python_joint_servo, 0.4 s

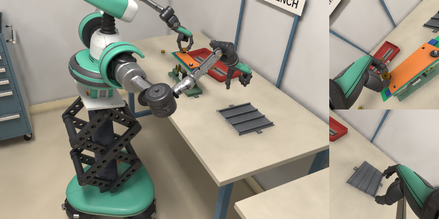R joints 92 88 -64 109 82 -74 22, 491 -410 1074, 1 0 -100, 100 -1 1, 65, tips 15 6 125, 24 86 126, 6 87 125, -10 40 66, -21 39 59. L joints 139 39 -118 118 82 -62 73, 488 65 1042, 0 1 -100, -99 15 0, 20, tips 16 -28 124, 24 -63 126, 6 -63 125, -10 -40 60, -21 -40 54. Torso joints 232. Base. Camera -279 -1309 1750, 35 73 -58, 91 -41 2
right.servo_j([1.614, 1.540, -1.124, 1.906, 1.439, -1.296, 0.388])
right.gripper.move(0.065)
right.move_thumb(0.015, 0.006, 0.125)
right.move_index(0.024, 0.086, 0.126)
right.move_middle(0.006, 0.087, 0.125)
right.move_ring(-0.010, 0.040, 0.066)
right.move_little(-0.021, 0.039, 0.059)
left.servo_j([2.431, 0.673, -2.057, 2.061, 1.430, -1.078, 1.268])
left.gripper.move(0.020)
left.move_thumb(0.016, -0.028, 0.124)
left.move_index(0.024, -0.063, 0.126)
left.move_middle(0.006, -0.063, 0.125)
left.move_ring(-0.010, -0.040, 0.060)
left.move_little(-0.021, -0.040, 0.054)
torso.move(0.232)
base.move(0.000, 0.000, 0.000)

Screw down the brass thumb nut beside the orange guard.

right.servo_j([1.615, 1.539, -1.123, 1.906, 1.439, -1.297, 0.388])
right.gripper.move(0.066)
right.move_thumb(0.016, 0.006, 0.125)
right.move_little(-0.021, 0.039, 0.058)
left.servo_j([2.204, 0.850, -1.879, 1.938, 1.807, -0.887, 0.129])
left.gripper.move(0.005)
left.move_thumb(0.016, -0.038, 0.121)
left.move_index(0.023, -0.055, 0.123)
left.move_middle(0.006, -0.057, 0.123)
left.move_ring(-0.010, -0.041, 0.057)
left.move_little(-0.021, -0.041, 0.052)
